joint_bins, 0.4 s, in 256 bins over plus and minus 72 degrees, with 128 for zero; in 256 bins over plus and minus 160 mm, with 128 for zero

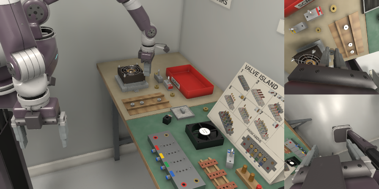R joints 45 -7 38 129 0 20 41, 218 -344 299, 0 0 -100, -100 -6 0, 94. L joints 20 56 27 63 -1 33 147, 507 349 129, 0 1 -100, -24 -97 -1, 18. Torso joints 924. Base. Camera 455 -880 799, 2 84 -55, 100 -1 2

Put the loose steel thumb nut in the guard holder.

128 128 128 128 128 128 128 255 113 142 128 119 128 123 78 0 128 128 128 128
